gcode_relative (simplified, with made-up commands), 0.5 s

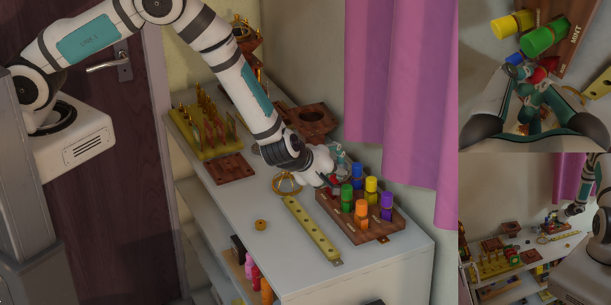R 538 -422 89, 72 -1 -70, -21 95 -22, 20, tips 0 -16 147, -22 7 87, -9 -14 111, -11 18 149, -39 -13 146. Base. Camera -594 -1286 1115, 57 61 -55, 69 -72 -8

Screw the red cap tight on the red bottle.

G91 G1 X-1.0 Y4.8 Z-0.9 A-0.4 B0.4 C-23.4 S5.0
